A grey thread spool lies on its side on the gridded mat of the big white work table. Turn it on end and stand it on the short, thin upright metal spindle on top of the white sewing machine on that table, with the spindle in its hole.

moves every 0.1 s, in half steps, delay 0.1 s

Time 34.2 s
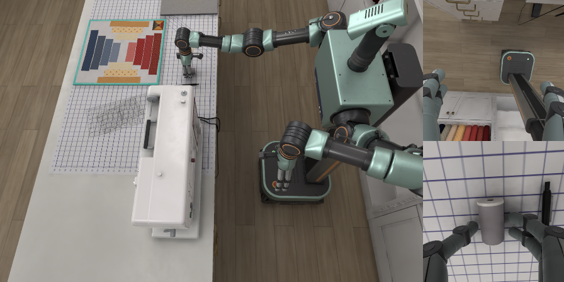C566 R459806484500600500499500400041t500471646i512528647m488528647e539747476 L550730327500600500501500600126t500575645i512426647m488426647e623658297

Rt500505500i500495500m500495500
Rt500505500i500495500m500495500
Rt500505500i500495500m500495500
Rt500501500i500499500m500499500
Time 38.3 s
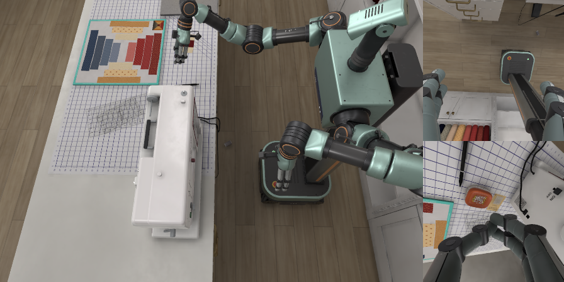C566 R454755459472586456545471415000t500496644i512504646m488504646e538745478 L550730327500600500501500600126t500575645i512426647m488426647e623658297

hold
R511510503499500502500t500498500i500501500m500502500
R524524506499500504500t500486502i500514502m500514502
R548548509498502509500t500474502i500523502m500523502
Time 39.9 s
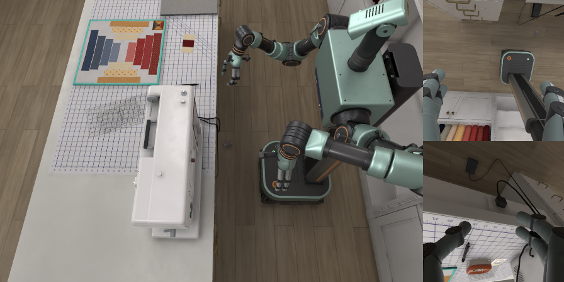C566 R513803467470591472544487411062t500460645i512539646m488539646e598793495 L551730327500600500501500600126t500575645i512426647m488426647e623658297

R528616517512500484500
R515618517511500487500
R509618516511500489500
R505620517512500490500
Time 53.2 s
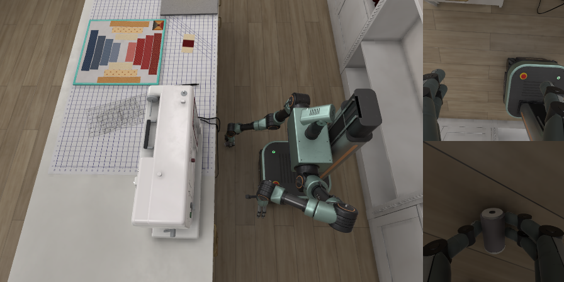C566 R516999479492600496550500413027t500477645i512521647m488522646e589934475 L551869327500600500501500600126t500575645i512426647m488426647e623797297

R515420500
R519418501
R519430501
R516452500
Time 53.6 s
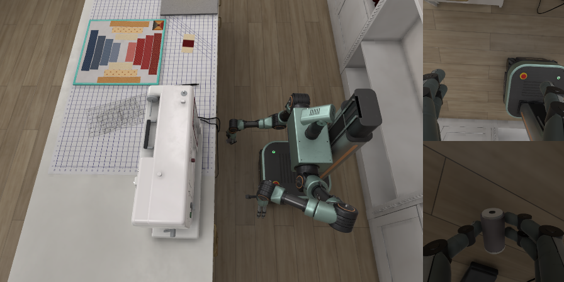C566 R519999479492600496550501413027t500477645i512521647m488522646e599937477 L551869327500600500501500600126t500575645i512426647m488426647e623797297

R508478500
hold
hold
hold
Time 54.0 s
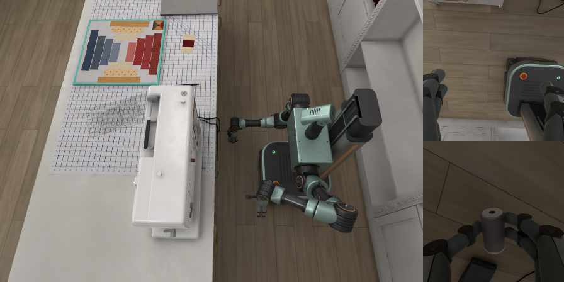C566 R521999479492600496550500413027t500477645i512521647m488522646e603937478 L551869327500600500501500600126t500575645i512426647m488426647e623797297

hold
R498500501
hold
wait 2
R500496500
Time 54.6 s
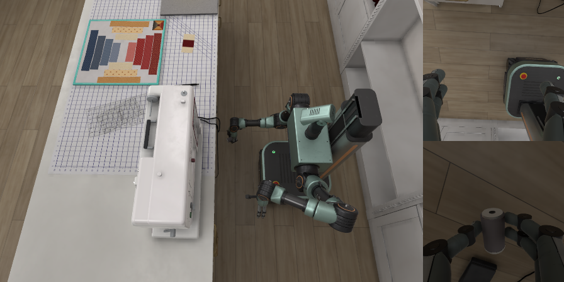C566 R520999479492600496550500413027t500477645i512521647m488522646e602937478 L551869327500600500501500600126t500575645i512426647m488426647e623797297

R500492500 L501492502
R500486500e500488500 L501484502e499486502
R502480501e498478501 L502478499e497480497
R500472500e498472501 L502474499e497474497
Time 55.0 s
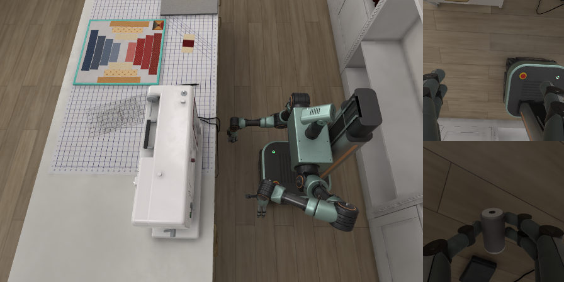C566 R520999479492600496550500413027t500477645i512521647m488522646e603936478 L551867327500600500501500600126t500575645i512426647m488426647e623796298

R500468500e498468501 L502470501e498468499
R500462500e498462501 L502462501e498462501
R502456499e500460500 L502456499e501458502
R500450500e500460500 L500450500e502454506
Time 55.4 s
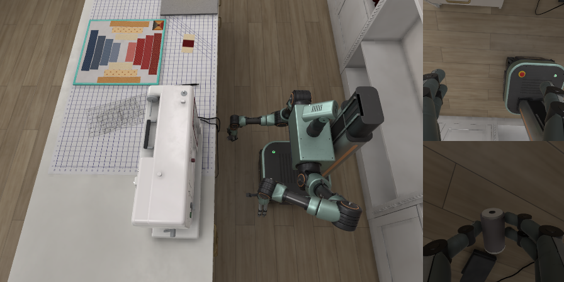C566 R520999479492600496550500413027t500477645i512521647m488522646e603929478 L551859327500600500501500600126t500575645i512426647m488426647e623789297

R500448500e501458502 L501446502e503452510
R501452502e500458500 L502450501e502454506
R501454502e500458500 L502454499e501456502
R500456500e498458501 L502458499e498458499
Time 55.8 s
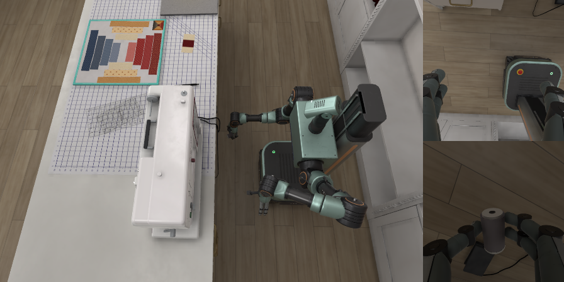C566 R520990479492600496550500413027t500477645i512521647m488522646e603920478 L551849327500600500501500600126t500575645i512426647m488426647e624779299

R500458500e498458499 L500458500e498458499
R500458500e498458499 L501458502e498460501
R500456500e500460500 L502458501e500458500
R500458500e500458500 L502458501e499460498
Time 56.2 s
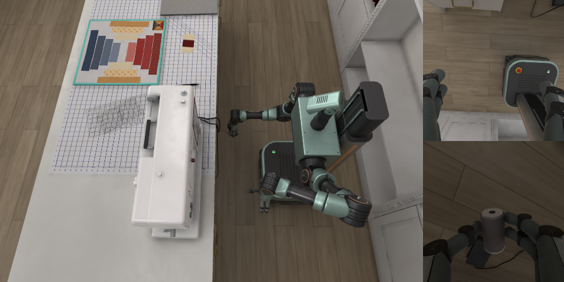C566 R520981479492600496550500413027t500477645i512521647m488522646e603911478 L551840327500600500501500600126t500575645i512426647m488426647e624769299

R502458499e500458500 L502456499e499458498
R502456499e500458500 L502456499e499458502
R500456500e500458500 L502456499e498458501
R500460500e498458501 L502460501e498460499
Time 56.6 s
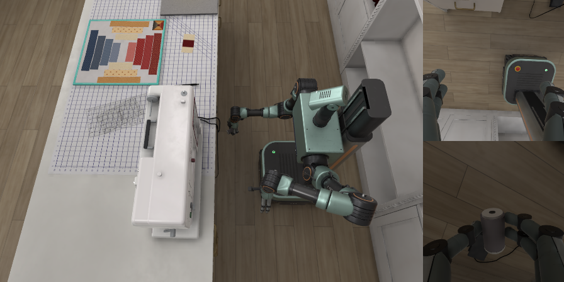C566 R520971479492600496550500413027t500477645i512521647m488522646e603899478 L551829327500600500501500600126t500575645i512426647m488426647e624758298

R500456500e498458501 L501456502e498458501
R500456500e500458500 L502456501e498456501
R502454501e500458500 L502454499e501456502
R502456501e500458500 L502456499e498458501
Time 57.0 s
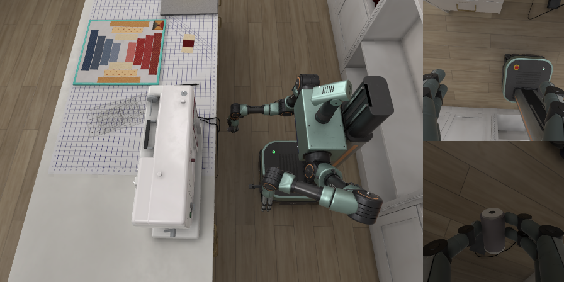C566 R520963479492600496550500413027t500477645i512521647m488522646e603892478 L551821327500600500501500600126t500575645i512426647m488426647e624751299

R500458500e498458501 L502460501e498460499
R500456500e498458499 L502456501e498456501
R500456500e498458499 L502456499e498458501
R502454499e500458500 L502454499e499456502
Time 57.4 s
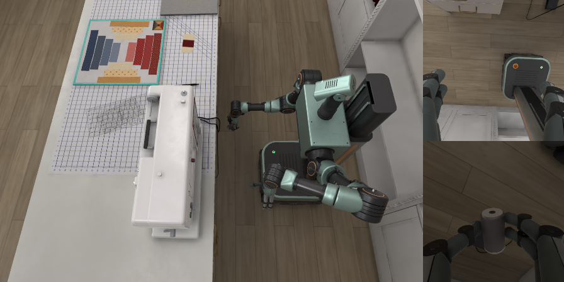C566 R520953479492600496550500413027t500477645i512521647m488522646e603883478 L551812327500600500501500600126t500575645i512426647m488426647e624742298

R502456499e498458501 L502456501e498458501
R500456500e498458501 L502456501e499458502
R500458500e498458501 L501458502e498460501
R500458500e498458501 L500458500e498458501
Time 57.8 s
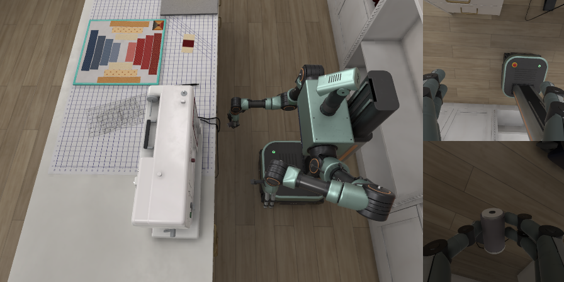C566 R520944479492600496550500413027t500477645i512521647m488522646e603874478 L551802327500600500501500600126t500575645i512426647m488426647e624733299

R502458501e500458500 L502458499e498458501
R502456501e500458500 L502456501e500458500
R500456500e498458501 L502456501e500458500
R500460500e498460499 L502460501e498460499
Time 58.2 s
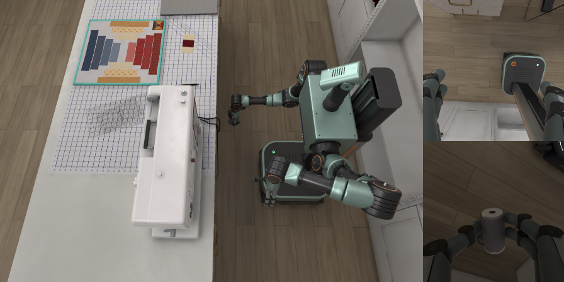C566 R520935479492600496550500413027t500477645i512521647m488522646e603865478 L551793327500600500501500600126t500575645i512426647m488426647e624723299

R500458500e498460501 L502460499e498460501
R502458499e498460501 L502458499e498460499
R502456501e500458500 L502456501e500458500
R502456501e498458501 L502456501e500456500
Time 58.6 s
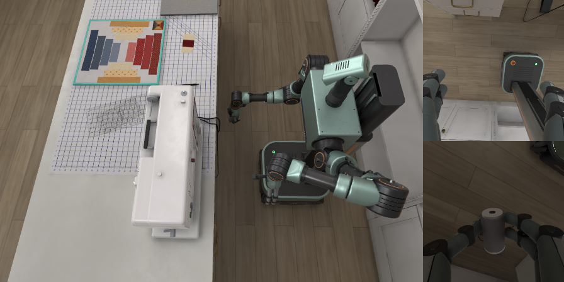C566 R520926479492600496550500413027t500477645i512521647m488522646e603856478 L551785327500600500501500600126t500575645i512426647m488426647e624715298

R500456500e498458501 L502456501e499458502
R500458500e498458499 L502458499e498458501
R500460500e498458499 L502460499e498460499
R502464499e498458499 L502464501e496462495
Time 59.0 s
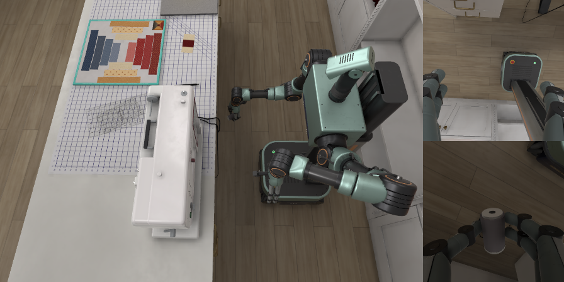C566 R520916479492600496550500413027t500477645i512521647m488522646e603844478 L551775327500600500501500600126t500575645i512426647m488426647e624703298

R502468499e498458499 L502468501e495466491
R501476502e498470499 L502476501e496474495
R501482502e498482501 L502484501e498484499
Re500492500 L502488501
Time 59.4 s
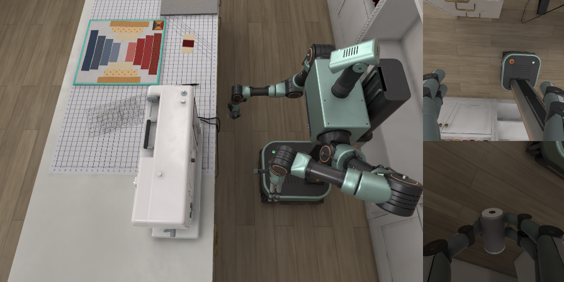C566 R520911479492600496550500413027t500477645i512521647m488522646e602838478 L551770327500600500501500600126t500575645i512426647m488426647e623698297

R502494499 L502492499
R502496499
hold
hold
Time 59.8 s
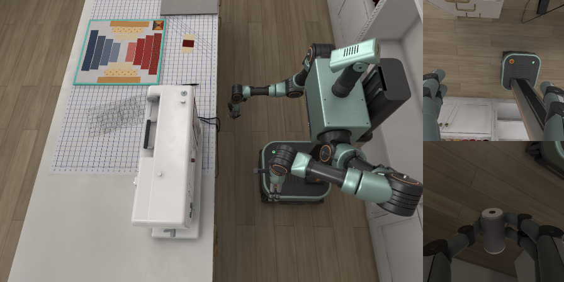C566 R520911479492600496550500413027t500477645i512521647m488522646e603837478 L551769327500600500501500600126t500575645i512426647m488426647e623697297

hold
R501496502 L502496501
R500488500e498490501 L502488501e499488502
R500476500e498478499 L502476501e498476501
R502464499e498464499 L502464501e498464501
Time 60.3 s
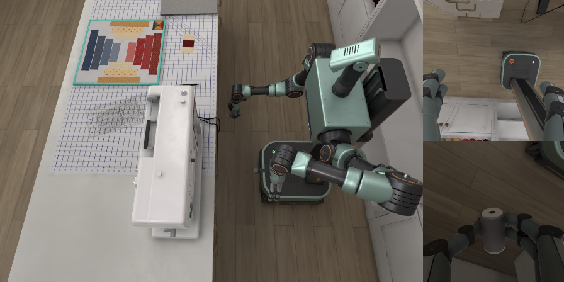C566 R520909479492600496550500413027t500477645i512521647m488522646e603836478 L551767327500600500501500600126t500575645i512426647m488426647e623696297

R502454501e500460500 L502454501e501456504
R502444499e501458502 L502444501e503450510
R502450501e500458500 L502450501e502454506
R501454502e498458501 L502454501e501456502
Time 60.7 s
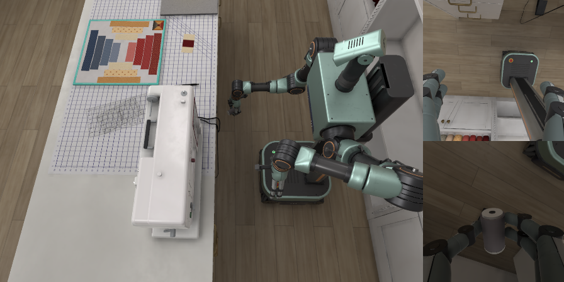C566 R520899479492600496550500413027t500477645i512521647m488522646e603828478 L551757327500600500501500600126t500575645i512426647m488426647e624687298

R500454500e498458501 L502456499e500458500
R500456500e498460501 L502456499e501460502
R502460499e498460501 L502458499e498460501
R502460501e498460501 L502460501e498460499
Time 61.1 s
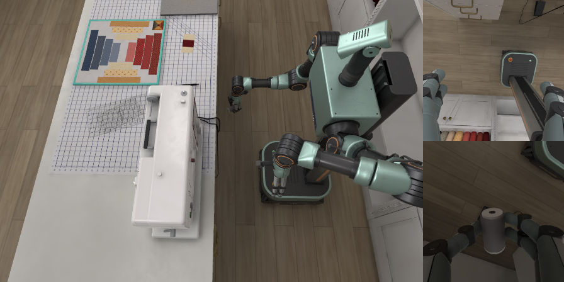C566 R520889479492600496550500413027t500477645i512521647m488522646e603819478 L550748327500600500501500600126t500575645i512426647m488426647e624678299

R502460499e498458499 L502460501e498460499
R502458499e498458501 L502458501e498458501
R500454500e498458501 L502454501e501456502
R501456502e498458501 L502456501e501458502
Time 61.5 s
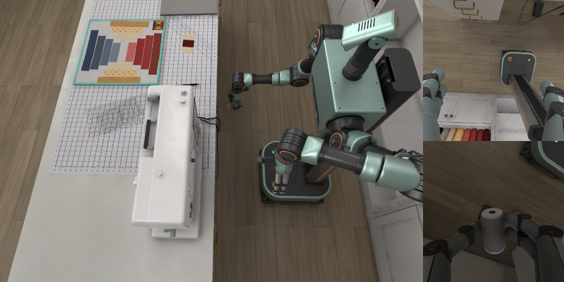C566 R520881478492600496550500413027t500477645i512521647m488522646e603810478 L550739327500600500501500600126t500575645i512426647m488426647e624669298

R501456502e498458501 L502456501e500458500
R502464501e498458499 L502464501e496462495
R502474499e497462497 L502474499e493470490
R502486499e498478499 Le495484491
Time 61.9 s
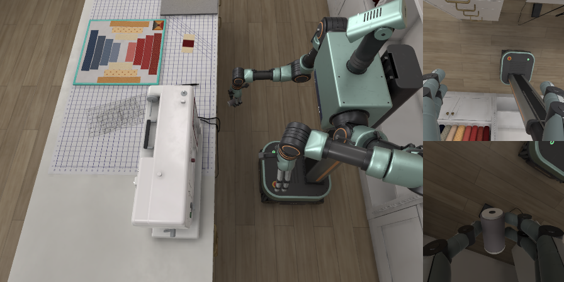C566 R520872479492600496550500413027t500477645i512521647m488522646e603801478 L550731327500600500501500600126t500575645i512426647m488426647e624660298

L502496501
hold
hold
L504496501
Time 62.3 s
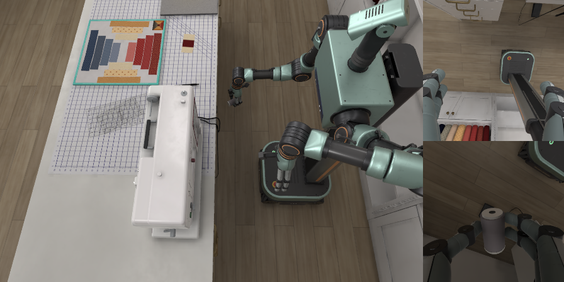C566 R520872479492600496550500413027t500477645i512521647m488522646e603798478 L550730327500600500501500600126t500575645i512426647m488426647e623658297

R502496499
R501484498496504499500
R502470493491508496500
R503440487482518495500
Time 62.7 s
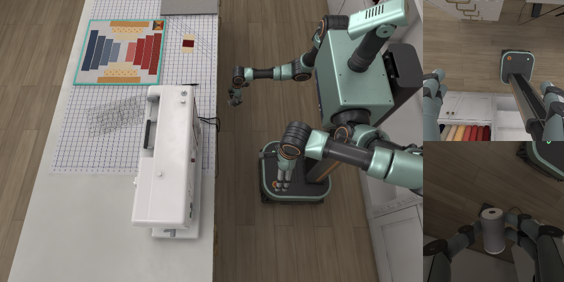C566 R520869478493600493547497412027t500477645i512521647m488522646e603798479 L551730327500600500501500600126t500575645i512426647m488426647e623658297

R505408480473528491500
R505390474468532488500
R503390472468532488500
R500388471470532488500
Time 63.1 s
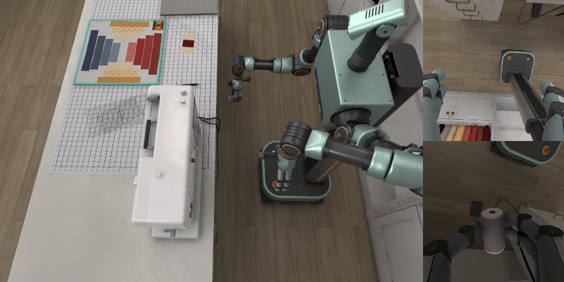C566 R521850473496597476528478407027t500477645i512521647m488522646e603797485 L551730327500600500501500600126t500575645i512426647m488426647e623658297

R496386472469530486500
R490386472469528484500
R486388471470528483500
R479388470470528483500
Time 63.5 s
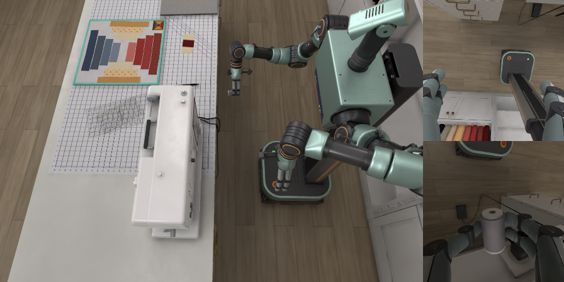C566 R520826466498590456504456410027t500477645i512521647m488522646e599793494 L551730327500600500501500600126t500575645i512426647m488426647e623658297

R477390469470526483500
R474388468470524481500
R475392470472524481500
R472390468473524478500
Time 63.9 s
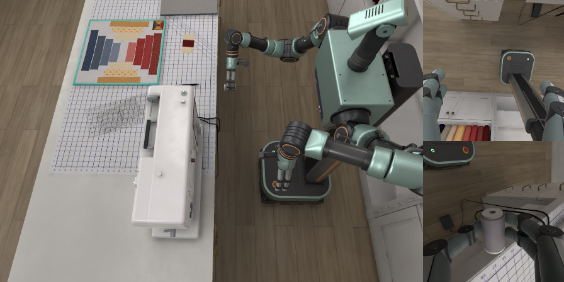C566 R514802459499578438481439423027t500477645i512521647m488522646e589789499 L551730327500600500501500600126t500575645i512426647m488426647e623658297

R472390468473524478500
R472392468473522478500
R472392468475520478500
R474392466475520478500
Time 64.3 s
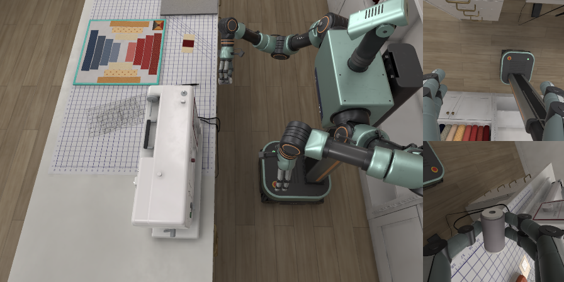C566 R508778451498565424458431441027t500477645i512521647m488522646e577783500 L551730327500600500501500600126t500575645i512426647m488426647e623658297

R474392466477518477500
R472390466477518475500
R472392466478516473500
R474390466478516473500
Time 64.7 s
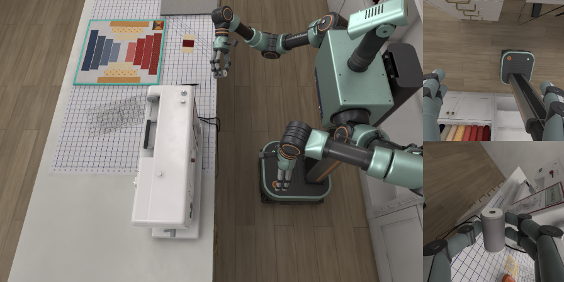C566 R501755444498552414438432461027t500477645i512521647m488522646e564776496 L551730327500600500501500600126t500575645i512426647m488426647e623658297

R473390464478516473500
R471396462479514470500
R470396459479514470500
R467398455479516469500
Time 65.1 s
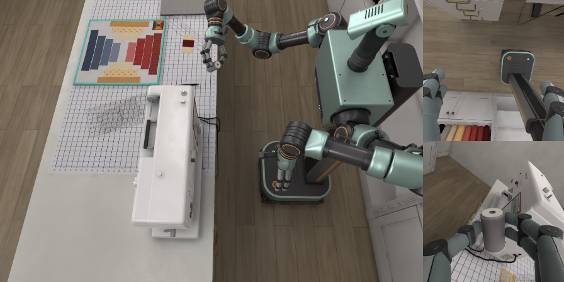C566 R494731435498538408421443478027t500477645i512521647m488522646e552766489 L551730327500600500501500600126t500575645i512426647m488426647e623658297

R463402450480516466500
R457412441480516464500
R451426435480516464500
R444446426480518464500
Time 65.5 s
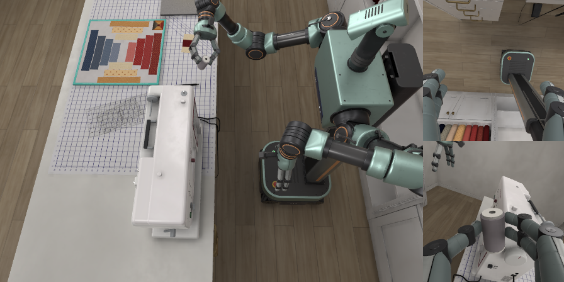C566 R485711423495524403407464495027t500477645i512521647m488522646e542755479 L551730327500600500501500600126t500575645i512426647m488426647e623658297

R438466420480518464500
R439482422482516466500
R445494430485516469500
R461500449490512478500
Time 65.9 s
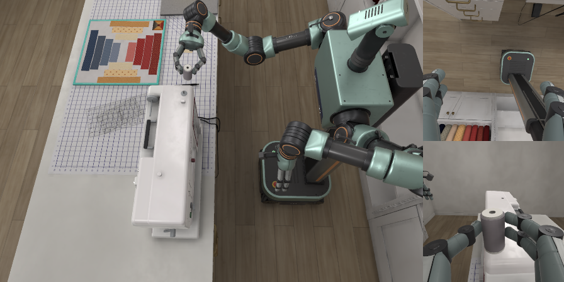C566 R470704404488512401401494511027t500477645i512521647m488522646e538747463 L550730327500600500501500600126t500575645i512426647m488426647e623658297

R477502469492508488500
R490502486496506495500
hold
hold
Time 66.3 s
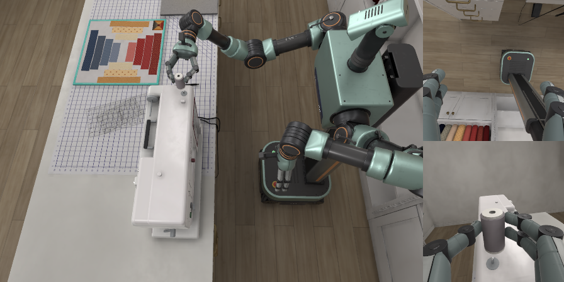C566 R466704399485510402401501515027t500477645i512521647m488522646e538746460 L551730327500600500501500600126t500575645i512426647m488426647e624658297

hold
R501498504
R503502503
R507512502i500485496
R508522500
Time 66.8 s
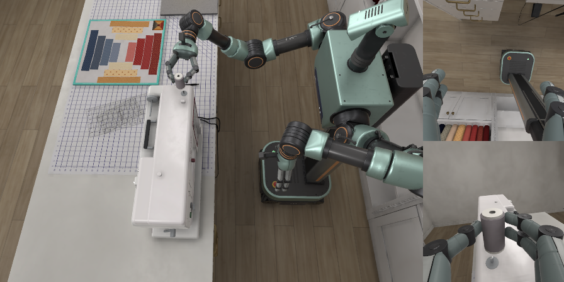C566 R466706399485510402401500515027t500477645i512521647m488522646e538748460 L550730327500600500501500600126t500575645i512426647m488426647e623658297

R508522500500500500500
R508518500
R506512500
R504510501
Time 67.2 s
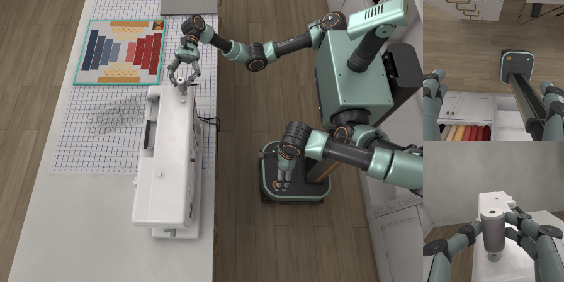C566 R467710399485510402401501515027t500477645i512521647m488522646e540751459 L551730327500600500501500600126t500575645i512426647m488426647e623658297

R504508501
R503506503
R503506503
R503508503
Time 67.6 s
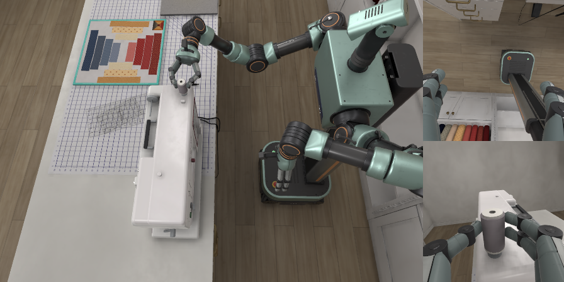C566 R467712399485510402401501515027t500477645i512521647m488522646e541753459 L551730327500600500501500600126t500575645i512426647m488426647e623658297

R502508501
R502510501
R502510501
R503508503
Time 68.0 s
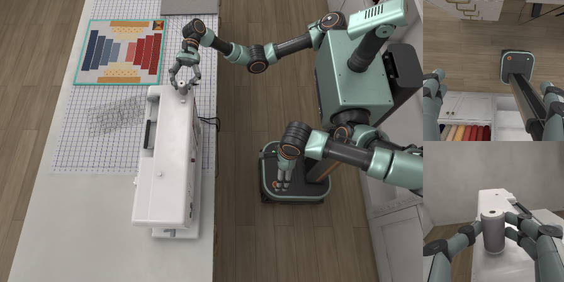C566 R467714399485510402401501515027t500477645i512521647m488522646e541754459 L551730327500600500501500600126t500575645i512426647m488426647e623658297

R505504503
R505502503
hold
hold
Rt500512496i500491497m500490497
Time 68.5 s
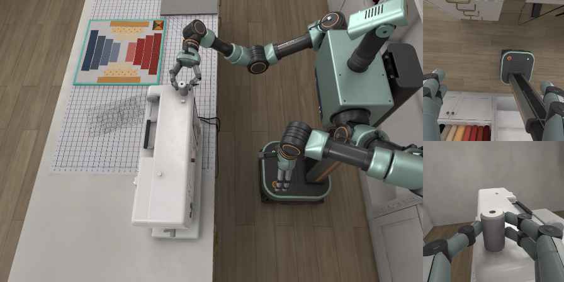C566 R468715399485510402401500515028t500477645i512522647m488522647e542755459 L551730327500600500501500600126t500575645i512426647m488426647e623658297

Rt500502500i500498500m500498500
Rt500499500i500501500m500501500
Rt500498500i500502500m500502500
Rt500497500i500503500m500503500
Rt500494500i500508500m500506500
Rt500486500i500515500m500514500
Rt500485500i500515499m500515500
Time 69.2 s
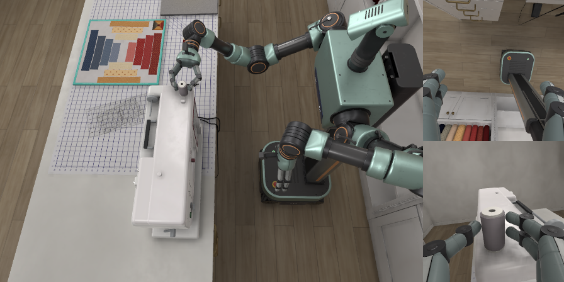C566 R468716399485510402401501515039t500472646i512528647m488527647e542755459 L551730327500600500501500600126t500575645i512426647m488426647e623658297

hold
hold
hold
hold
